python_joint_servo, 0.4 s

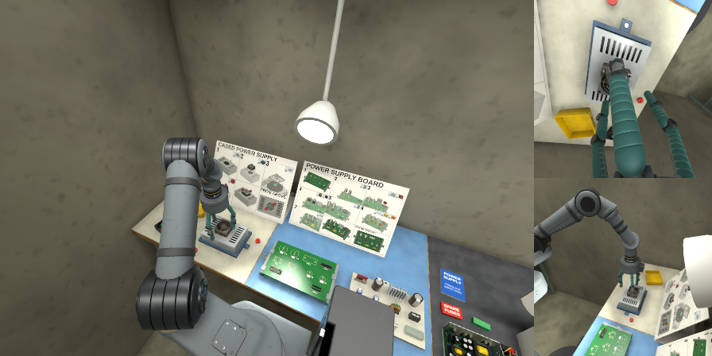R joints 4 59 53 92 -10 40 47, 402 -380 97, 0 0 -100, -86 51 0, 92. Torso joints 863. Base. Camera -24 92 886, 32 -69 -65, -91 -42 0
arm.servo_j([0.077, 1.028, 0.929, 1.607, -0.180, 0.707, 0.820])
arm.gripper.move(0.092)
torso.move(0.863)
base.move(0.000, 0.000, 0.000)

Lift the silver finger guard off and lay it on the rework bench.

arm.servo_j([0.074, 1.031, 0.935, 1.608, -0.179, 0.697, 0.825])
arm.gripper.move(0.066)
